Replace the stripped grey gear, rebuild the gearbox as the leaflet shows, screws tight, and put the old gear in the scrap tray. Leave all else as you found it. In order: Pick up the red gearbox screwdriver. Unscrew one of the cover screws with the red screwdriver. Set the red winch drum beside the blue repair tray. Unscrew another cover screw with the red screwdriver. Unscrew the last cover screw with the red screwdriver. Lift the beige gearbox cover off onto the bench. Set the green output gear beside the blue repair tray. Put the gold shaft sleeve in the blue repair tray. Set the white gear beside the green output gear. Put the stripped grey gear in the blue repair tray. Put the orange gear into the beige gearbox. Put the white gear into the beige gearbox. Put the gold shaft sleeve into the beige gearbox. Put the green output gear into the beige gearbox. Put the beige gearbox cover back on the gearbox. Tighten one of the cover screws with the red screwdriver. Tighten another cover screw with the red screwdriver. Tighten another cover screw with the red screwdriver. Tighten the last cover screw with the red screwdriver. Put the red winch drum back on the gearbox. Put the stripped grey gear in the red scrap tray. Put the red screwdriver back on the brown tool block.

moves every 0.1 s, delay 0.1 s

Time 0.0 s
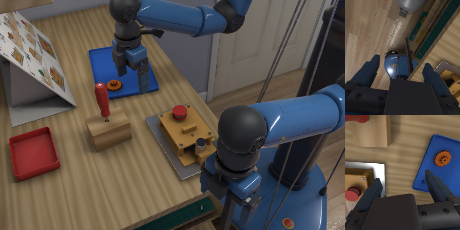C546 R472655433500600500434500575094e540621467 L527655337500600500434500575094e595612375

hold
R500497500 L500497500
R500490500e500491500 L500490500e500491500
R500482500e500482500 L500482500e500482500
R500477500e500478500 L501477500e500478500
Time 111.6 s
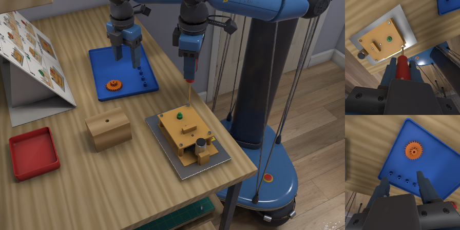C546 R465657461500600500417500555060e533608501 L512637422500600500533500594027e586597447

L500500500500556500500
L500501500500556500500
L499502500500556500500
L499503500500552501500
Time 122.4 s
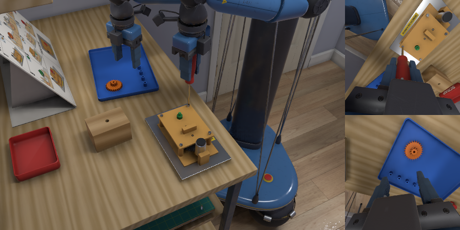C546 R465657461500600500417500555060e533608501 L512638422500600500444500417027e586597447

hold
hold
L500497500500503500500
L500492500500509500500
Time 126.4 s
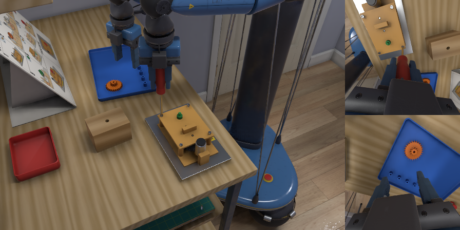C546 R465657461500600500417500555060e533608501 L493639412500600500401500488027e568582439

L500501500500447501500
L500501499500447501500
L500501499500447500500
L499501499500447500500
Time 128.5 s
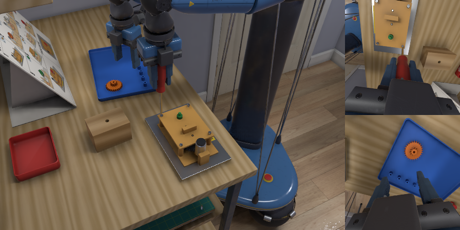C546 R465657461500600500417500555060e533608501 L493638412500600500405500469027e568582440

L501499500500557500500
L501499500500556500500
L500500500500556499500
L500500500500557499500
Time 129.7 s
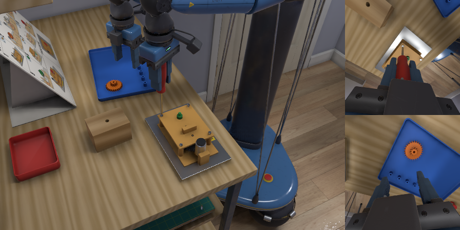C546 R465657461500600500417500555060e533608501 L493638412500600500568500573027e568582439

L500502500500557501500
L500504500499552500500
L500503500499528500500
L500503500500503500500
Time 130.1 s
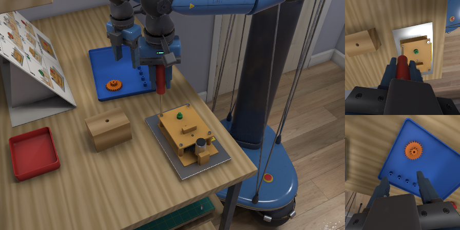C546 R465657461500600500417500555060e533608501 L493639412500600500600500504027e568582439

L500503500500489500500
L500502500500481500500
L500502500500466500500
L501502500500451501500
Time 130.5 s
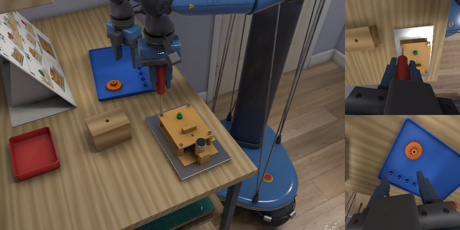C546 R465657461500600500416500555060e533608501 L493639412500600500597500525027e568582439

L501502500500446501500
L500502500500445500500
L500502500500444500500
L500502500500444500500
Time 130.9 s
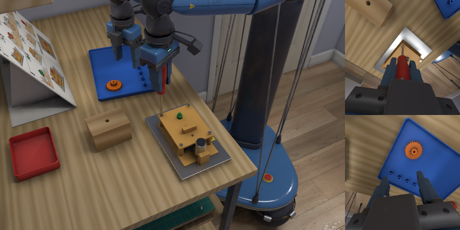C546 R465657461500600500417500555060e533608501 L493639412500600500548500588027e568582439

L500502500500444500500
L500502500500444501500
L500502500500445501500
L500502500500444501500
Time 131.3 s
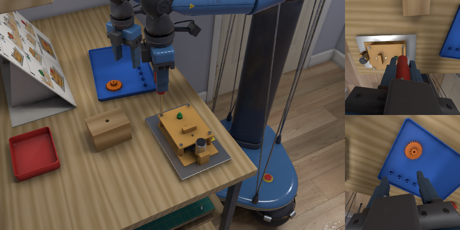C546 R465657461500600500417500555060e533608501 L493639412500600500466500594027e568582439

L500502500500444500500
L499502500500445500500
L499502500500444500500
L500502500500444501500
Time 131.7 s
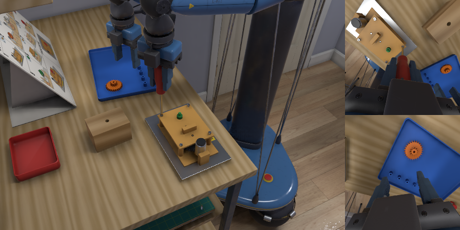C546 R465657461500600500417500555060e533608501 L493639412500600500407500537027e568582439

L500502500500444501500
L500502500500444501500
L499502500500444500500
L499502500500445500500
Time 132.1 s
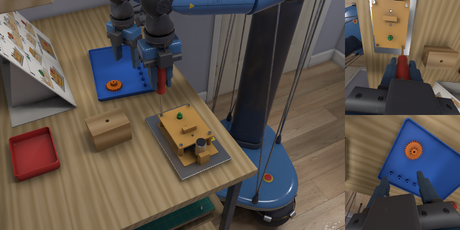C546 R465657461500600500416500555060e533608501 L493639412500600500411500454027e568582440

L500502500500445501500
L500502499500444501500
L500502499500444500500
L500502499500448500500
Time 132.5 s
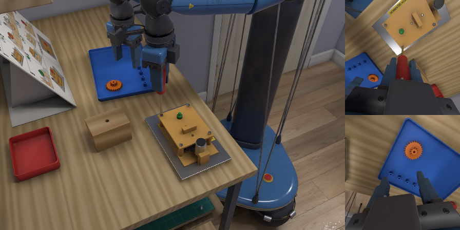C546 R465657461500600500417500555060e533608501 L493639412500600500475500403027e568582439

L500502500500467500500
hold
hold
hold
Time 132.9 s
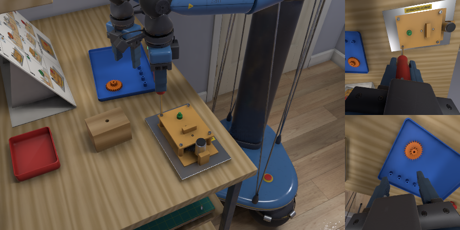C546 R465657461500600500417500555060e533608501 L492639412500600500514500401027e567581439

L500498500500502501500
L500495500500509501500
L500495500500528500500
L501497501500547500500
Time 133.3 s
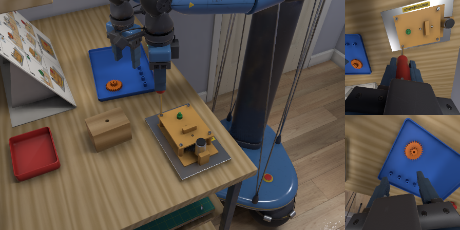C546 R465657461500600500417500555060e533608501 L492638412499600500501500400027e568582439

L500498501500555500500
L500500501500556500500
L500500500500556500500
L501500500500556500500
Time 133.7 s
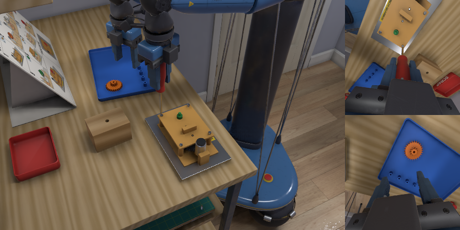C546 R465657461500600500417500555060e533608501 L492638413500600500426500432027e568582439

L501499500500556500500
L501499500500557500500
L501499500500557500500
L501500500500556500500
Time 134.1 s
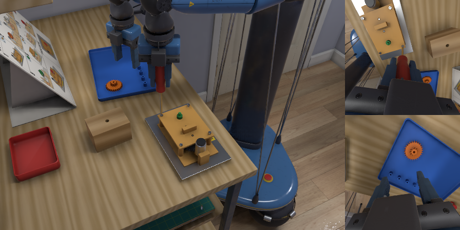C546 R465657461500600500417500555060e533608501 L493638412500600500401500513027e568582439

L500500500499557500500
L500499500499557500500
L500499500500556500500
L501500500500557500500
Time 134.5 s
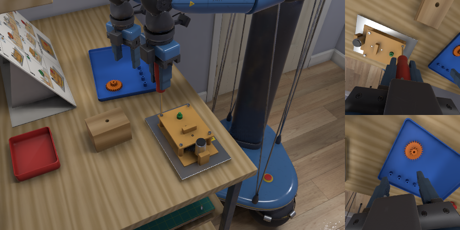C546 R465657461500600500417500555060e533608501 L493638412500600500446500584027e568582440

L501500499500557500500
L500499499500556500500
L500499500500556500500
L500500500499557500500
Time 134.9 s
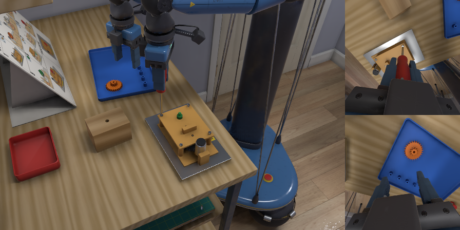C546 R465657461500600500417500555060e533608501 L493638412500600500530500595027e568582439

L500500500499557500500
L500500500500556500500
L500502500500556500500
L499503500500552500500
